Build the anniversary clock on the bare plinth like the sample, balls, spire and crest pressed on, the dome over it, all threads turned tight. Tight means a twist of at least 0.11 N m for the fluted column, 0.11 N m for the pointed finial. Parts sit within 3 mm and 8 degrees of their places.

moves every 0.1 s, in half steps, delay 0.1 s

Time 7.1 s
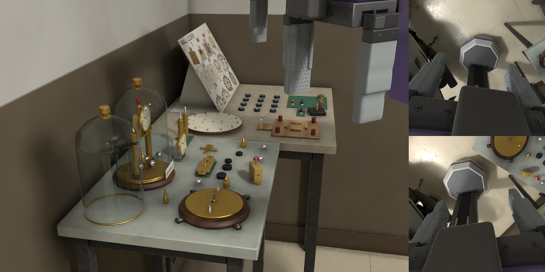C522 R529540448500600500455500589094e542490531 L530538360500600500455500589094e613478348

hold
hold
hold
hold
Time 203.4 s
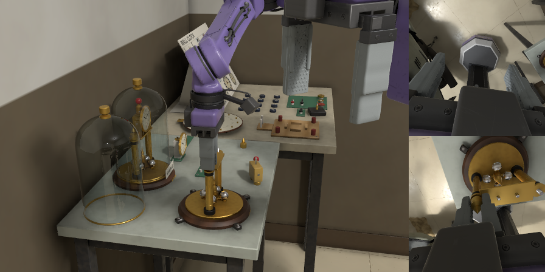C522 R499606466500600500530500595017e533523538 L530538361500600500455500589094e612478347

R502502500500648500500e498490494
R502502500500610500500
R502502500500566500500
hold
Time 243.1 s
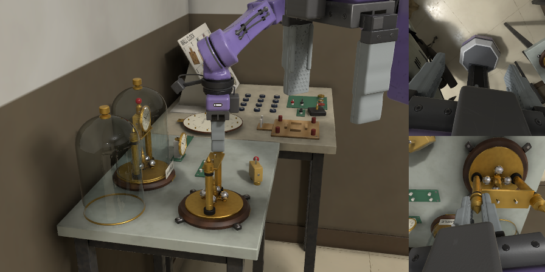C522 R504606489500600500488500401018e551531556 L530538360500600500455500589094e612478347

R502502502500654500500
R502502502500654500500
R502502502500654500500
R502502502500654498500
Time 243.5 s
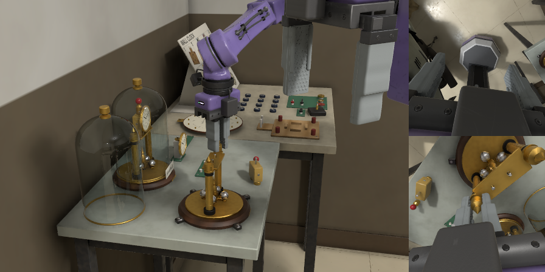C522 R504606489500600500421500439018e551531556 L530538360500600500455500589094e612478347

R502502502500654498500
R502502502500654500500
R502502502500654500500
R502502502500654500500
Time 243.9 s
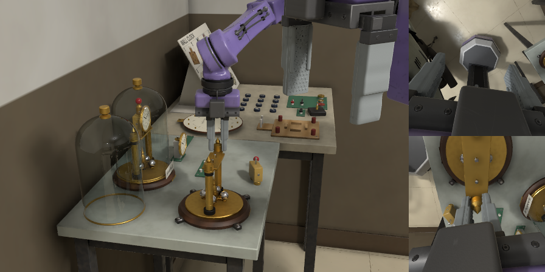C522 R504606489500600500401500514018e551531556 L530538360500600500455500589094e612478347

R502502502500654500500
R502502500500654500500
R502502500498654500500
R502502500498654500500
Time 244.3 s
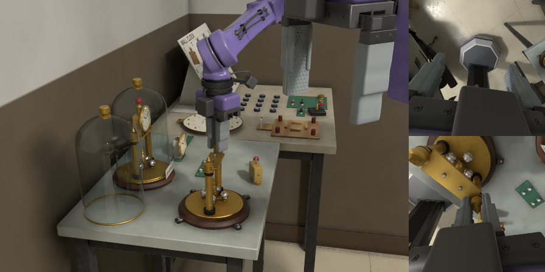C522 R504606489500600500441500581018e551531556 L530538360500600500455500589094e612478347

R502502502498654500500
R502502502500654500500
R502502502500654498500
R502502500498654500500
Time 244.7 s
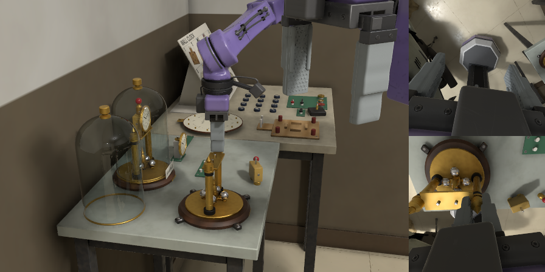C522 R504606489500600500517500599018e551531556 L530538360500600500455500589094e612478347

R502502500498654500500
R502502500498652500500
R502502500498646500500
R502502500500608500500
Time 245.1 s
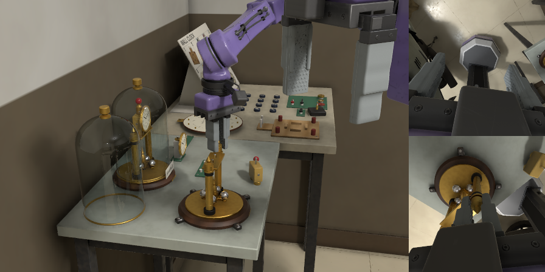C522 R504606489500600500582500557018e551531556 L530538361500600500455500589094e612478347

R502502500500566500500
hold
hold
hold
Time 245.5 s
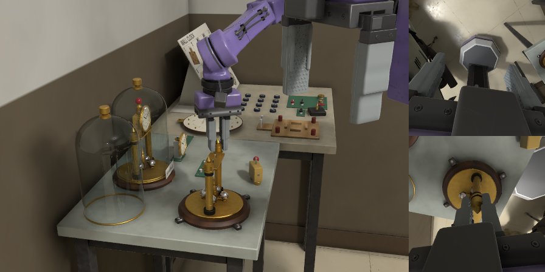C522 R504606489500600500597500523018e551531556 L530538361500600500455500589094e612478347

hold
R502502500500500500510
hold
hold
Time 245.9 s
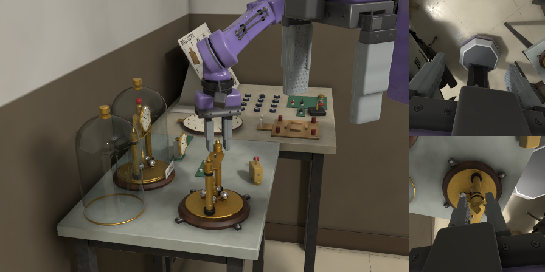C522 R504606489500600500598500522028e551531556 L530538361500600500455500589094e612478347

hold
R500500500500492500500
R500500500500456500500
R500500500500412500500
R500498500500374500500
R500498500500354500500
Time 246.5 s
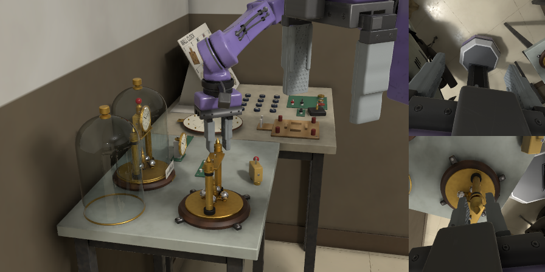C522 R504606489500600500593500538028e551531556 L530538361500600500455500589094e612478347

R500500500500346500500
R500500500500344500500
R500500500500344500500
R500500500500344500500
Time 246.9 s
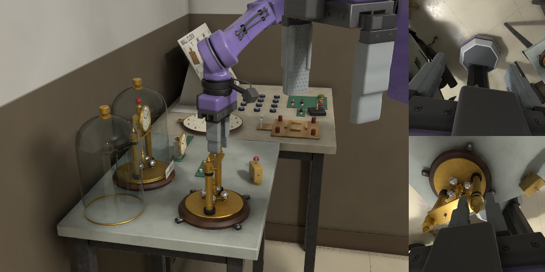C522 R504606489500600500540500592028e551531556 L530538361500600500455500589094e612478347

R500500500500346500500
R500500500500346500500
R500500500500346500500
R500500500500344500500
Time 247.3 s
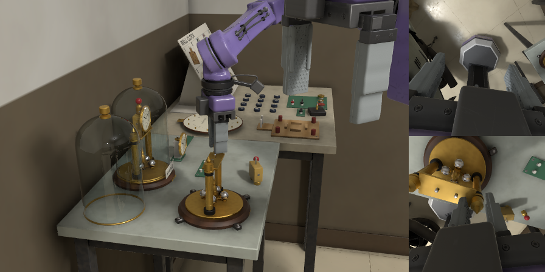C522 R504606489500600500461500592028e551531556 L530538361500600500455500589094e612478347

R500500500500344500500
R500500500500344500500
R500500500500344500500
R500498500500344502500
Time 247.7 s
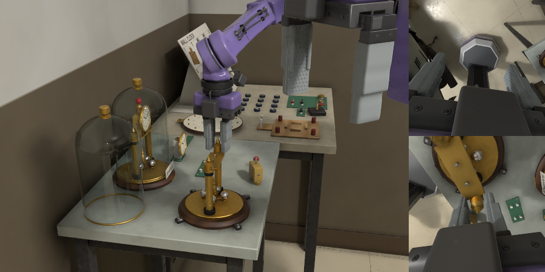C522 R504606489500600500406501535028e551531556 L530538361500600500455500589094e612478347

R500498500500344502500
R502498500500344502500
R502500500500344500500
R500500500500344500500
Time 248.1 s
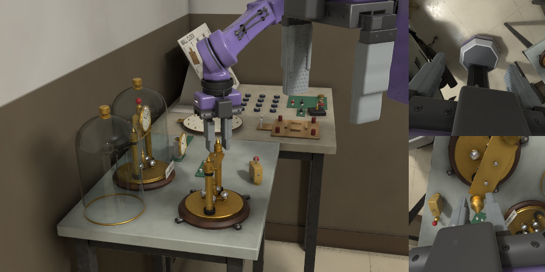C522 R504606489500600500410500456028e551531556 L530538361500600500455500589094e612478347

R500500500500344500500
R500500500500344500500
R500500500500344500500
R500500500500344500500
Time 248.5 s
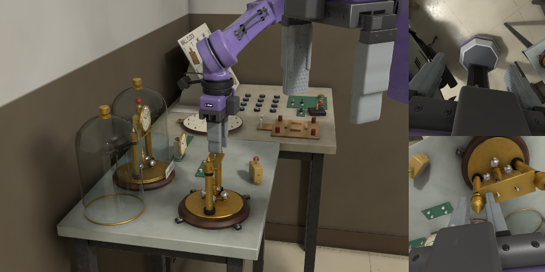C522 R504606489500600500471500404028e551531556 L530538360500600500455500589094e612478347

R500500500500346500500
R500500500500346502500
R500500500500344502500
R500500500500352500500
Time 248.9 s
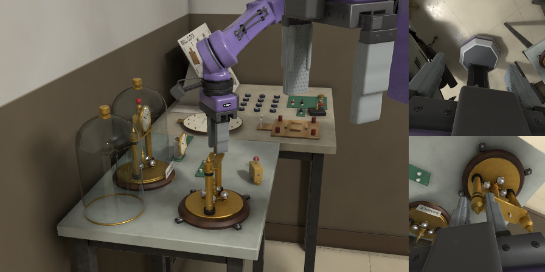C522 R504606489500600500549500413028e551531556 L530538361500600500455500589094e612478347

R500500500500390500500
R500500500500434500500
hold
R500500500500490500472
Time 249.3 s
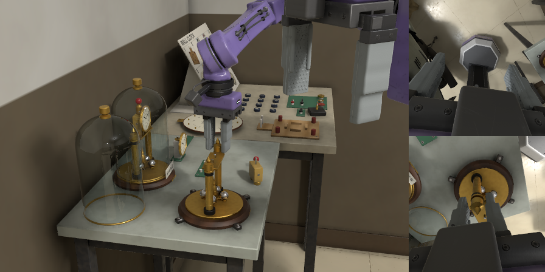C522 R504606489500600500592500461028e551531556 L530538361500600500455500589094e612478347

hold
hold
hold
R502498500500508500500
R502498500500546500500
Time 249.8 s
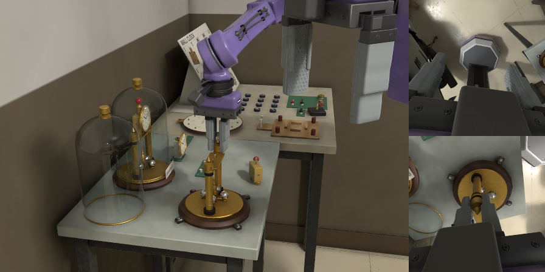C522 R504606489500600500594500465017e551531556 L530538360500600500455500589094e612478347

R502498500500590500500
R500498500500628500500
R500498500500646500500
R500498500500652500500
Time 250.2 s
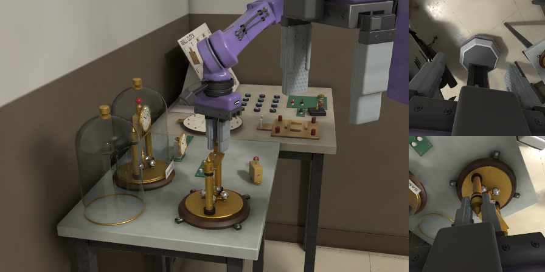C522 R504606489500600500576500435017e551531556 L530538360500600500455500589094e612478347

R500498500500654500500
R500498500500654500500
R500498500500656500500
R500498500500656500500
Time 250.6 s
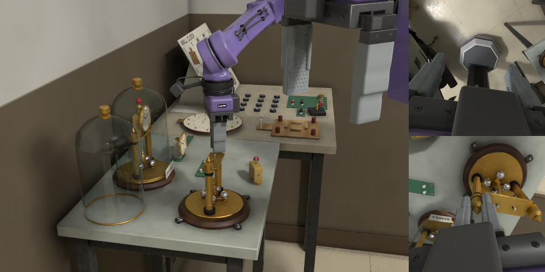C522 R504606489500600500517500401017e551531556 L530538360500600500455500589094e612478347

R500498500500656500500
R500498502500656500500
R500498502500656500500
R500498502500656500500
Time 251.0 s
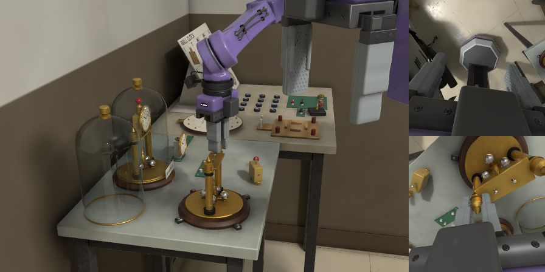C522 R504606489500600500432500426017e551531556 L530538360500600500455500589094e612478347

R500498502500656500500
R500498502500656500500
R502498502500656500500
R502498502500656500500
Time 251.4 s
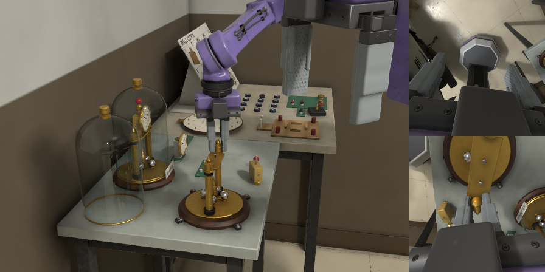C522 R504606489500600500400500499017e551531556 L530538360500600500455500589094e612478347

R502498502500656500500
R502498502500656500500
R502498502500654500500
R502498502500654500500
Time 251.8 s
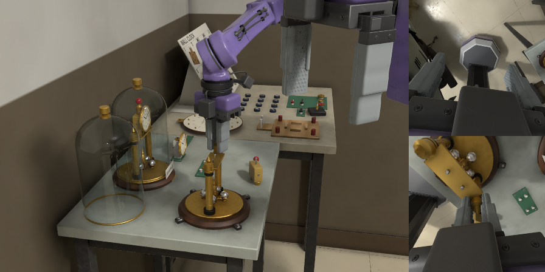C522 R504606489500600500431500572017e551531556 L530538360500600500455500589094e612478347

R502498502500656500500
R502498502500656500500
R502498502500656500500
R502498500500656500500
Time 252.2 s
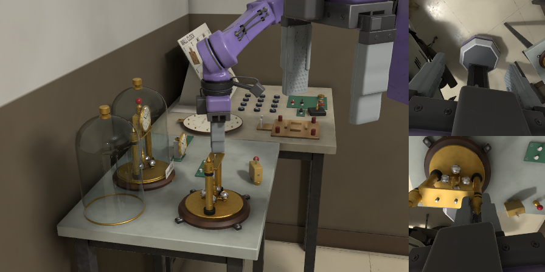C522 R504606489500600500505500600017e551531556 L530538360500600500455500589094e612478347

R502498500500656500500
R502498500500656500500
R502498500500648500500
R502498500500610500500
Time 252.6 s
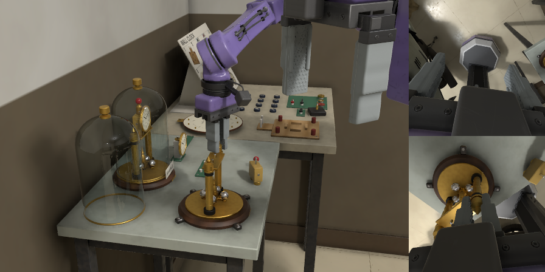C522 R504606489500600500576500565017e551531556 L530538361500600500455500589094e612478347

R502498500500566500500
hold
hold
hold
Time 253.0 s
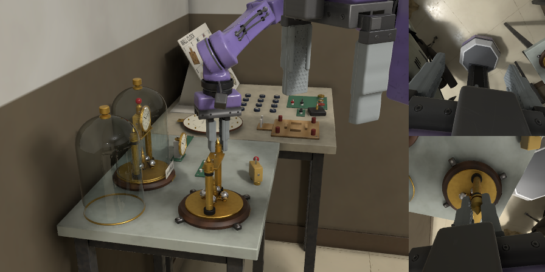C522 R504606489500600500597500523017e551531556 L530538361500600500455500589094e612478347

hold
R502498500500500500510
hold
hold
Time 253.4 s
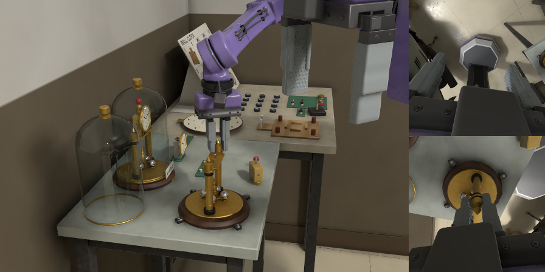C522 R504606489500600500598500522028e551531556 L530538361500600500455500589094e612478347

hold
R500500500500492500500
R500500500500456500500
R500500500500410500500
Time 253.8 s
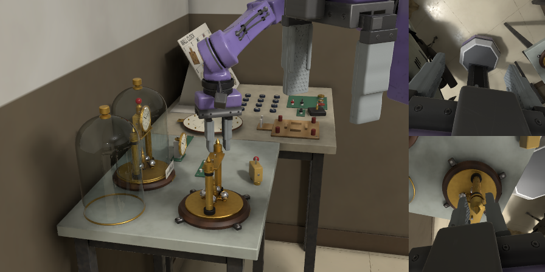C522 R504606489500600500597500524027e551531556 L530538361500600500455500589094e612478347

R500498500500374500500
R500498500500354500500
R500498500500348500500
R500500500500346500500
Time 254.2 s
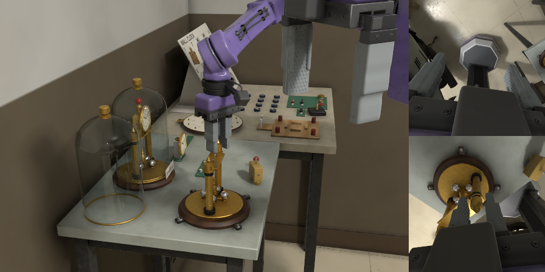C522 R504606489500600500566500575027e551531556 L530538360500600500455500589094e612478347

R500500500500344500500
R500500500500344500500
R500500500500344500500
R500500500500344500500
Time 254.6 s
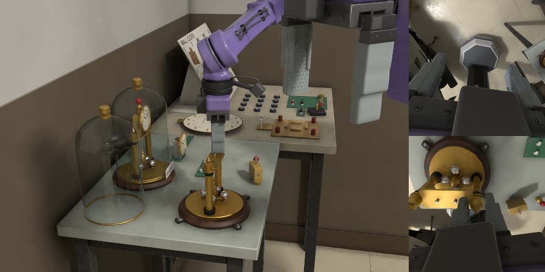C522 R504606489500600500490500600027e551531556 L530538361500600500455500589094e612478347

R500500500500344500500
R502500500502344500500
R502500500502344500500
R502500500500344500500
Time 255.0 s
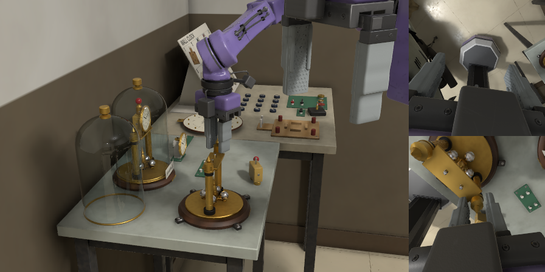C522 R504606489500600500421500561027e551531556 L530538361500600500455500589094e612478347

R500500500500344500500
R500500500500344500500
R500500500500346500500
R500500500500344500500
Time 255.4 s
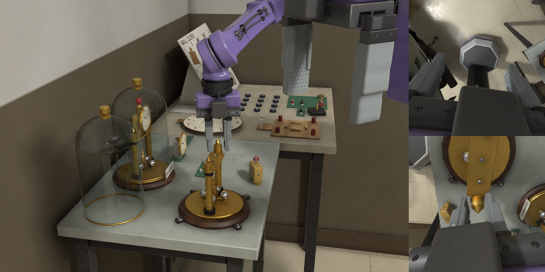C522 R504606489500600500401500484027e551531556 L530538361500600500455500589094e612478347

R500498500500344500500
R500498500500344500500
R500498500500344500500
R500500500500346500500
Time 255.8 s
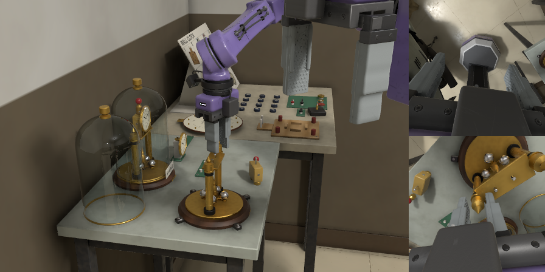C522 R504606489501600500444501417027e551531556 L530538360500600500455500589094e612478347

R500500500500344500500
R500500500498344500500
R500500500498344500500
R500500500498344500500
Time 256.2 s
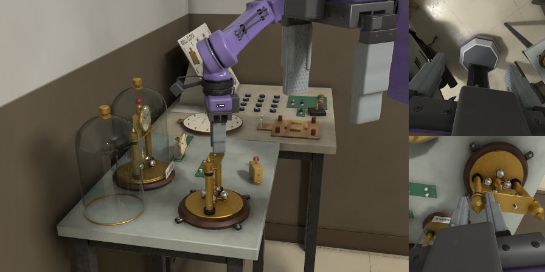C522 R504606489500600501511501401027e551530556 L530538360500600500455500589094e612478347

R500500500500346500500
R500500500500352500500
R500500500500390500500
R500500500500434500500
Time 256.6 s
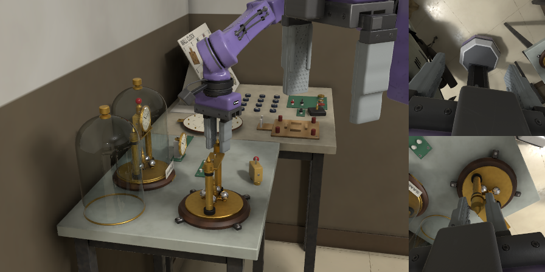C522 R504606489500600500585500447027e551531556 L530538361500600500455500589094e612478347

hold
R500500500500490500473
hold
hold
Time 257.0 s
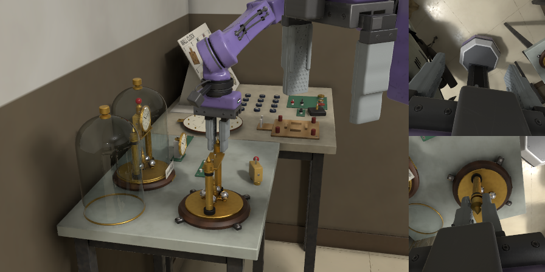C522 R504606489500600500594500465018e551531556 L530538361500600500455500589094e612478347

hold
R500500500500508500500
R500500500500546500500
R500500500500590500500
R500500500500628500500
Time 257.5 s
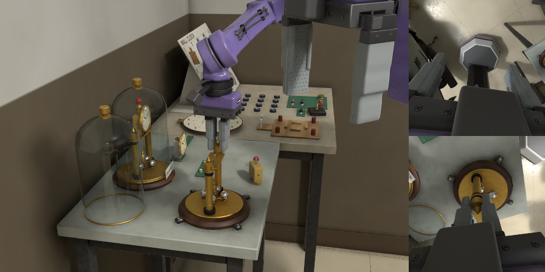C522 R504606489500600500590500456018e551531556 L530538361500600500455500589094e612478347

R500500500500646500500
R500500500500652500500
R500500500500654500500
R500500500500656500500
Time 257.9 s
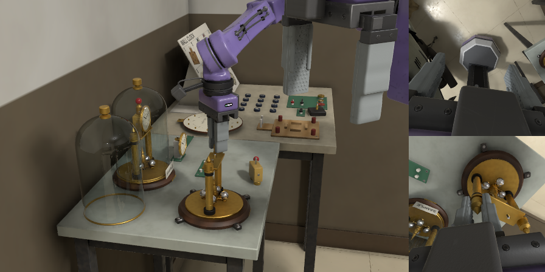C522 R504606489500600500537500407018e551531556 L530538360500600500455500589094e612478347

R500500500500656500500
R500500500500656500500
R500498500500656500500
R500498502500656500500
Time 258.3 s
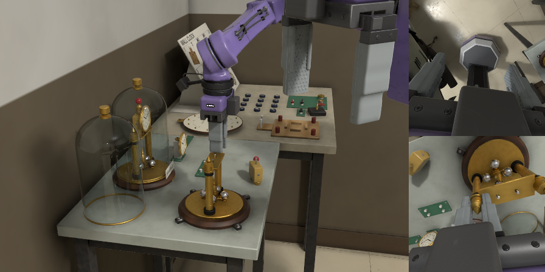C522 R504606489500600500458500409018e551531556 L530538360500600500455500589094e612478347

R500498502500656500500
R500498502500656500500
R500498502500656500500
R500498502500656500500
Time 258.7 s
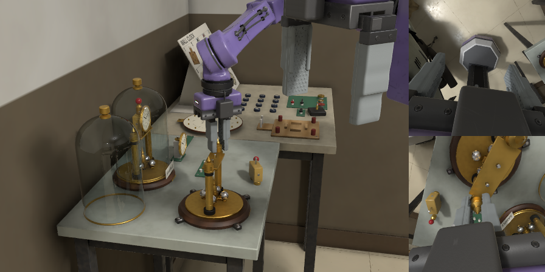C522 R504606489500600500405500469018e551531556 L530538360500600500455500589094e612478347

R500498502500656500500
R502498502500656500500
R502498502500656500500
R502498502500656500500
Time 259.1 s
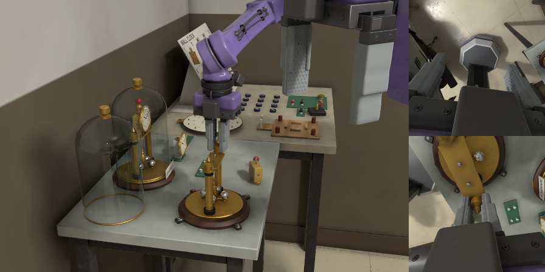C522 R504606489500600500412500548018e551531556 L530538360500600500455500589094e612478347

R502498502500656500500
R502498502500654500500
R502498502500654500500
R502498502500656500500
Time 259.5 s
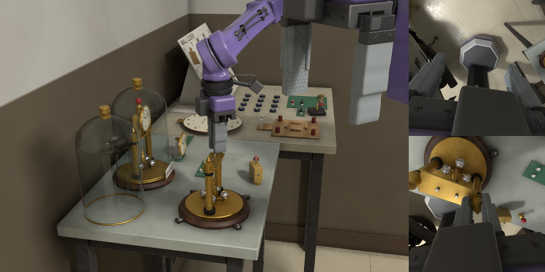C522 R504606489500600500474500597018e551531556 L529538360500600500455500589094e612478347

R504498502500656500500
R504498500500656500500
R504498500500656500500
R504498500500656500500
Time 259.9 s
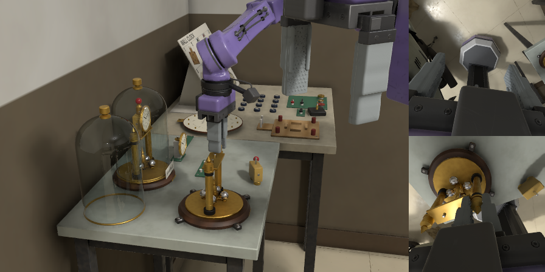C522 R504606489500600500544500590018e551531556 L529538360500600500455500589094e612478347

R502498500500648500500
R502498500500610500500
R502498500500566500500
hold
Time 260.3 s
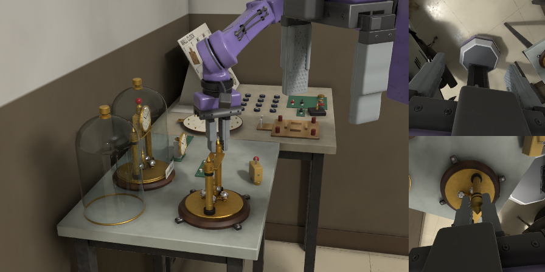C522 R504606489500600500596500529018e551530556 L530538361500600500455500589094e612478347

hold
hold
hold
R502498500500500500510
hold
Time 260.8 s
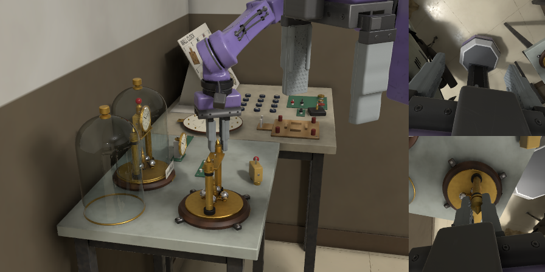C522 R504606489500600500598500522018e551530556 L530538361500600500455500589094e612478347

hold
hold
R500500500500492500500
R500500500500454500500
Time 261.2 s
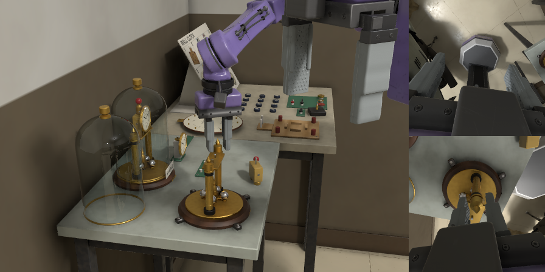C522 R504606489500600500598500522028e551530556 L530538361500600500455500589094e612478347

R500500500500410500500
R500500500500374500500
R500500500500356500500
R500500500500348500500
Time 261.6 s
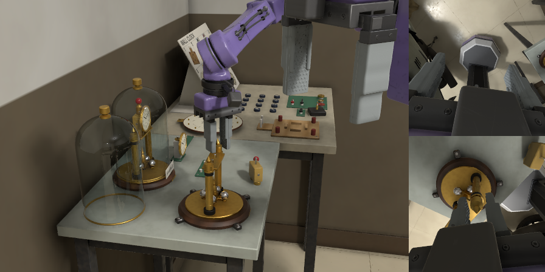C522 R504606489500600500579500561028e551531556 L530538361500600500455500589094e612478347

R500500500500346500500
R500500500500344500500
R502498500500344500500
R502498500500344500500
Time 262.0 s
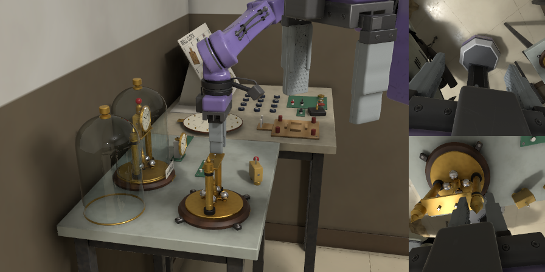C522 R504606489500600500511500599028e551531556 L530538361500600500455500589094e612478347

R502498500500344500500
R500500500500344500500
R500500500500344500500
R500500500500344500500
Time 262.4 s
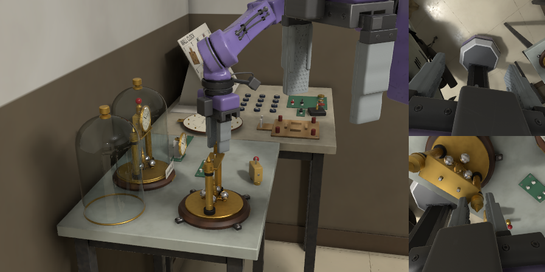C522 R504606489500600500435500576028e551531556 L530538361500600500455500589094e612478347

R500500500500344500500
R500500500500344500500
R500500500500344500500
R500500500500344502500
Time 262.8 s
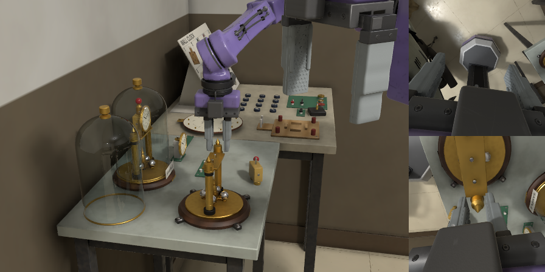C522 R504606489501600500400501505028e551531556 L530538361500600500455500589094e612478347

R500500500500344502500
R500500500500346502500
R500500500500346500500
R500500500500346500500
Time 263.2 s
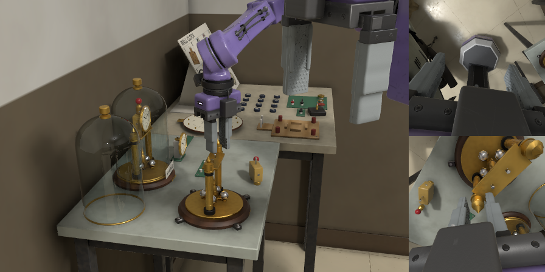C522 R504606489500600500421500438028e551531556 L530538360500600500455500589094e612478347

R500500500500344500500
R500498500500344500500
R500498500500344500500
R500498500500344500500
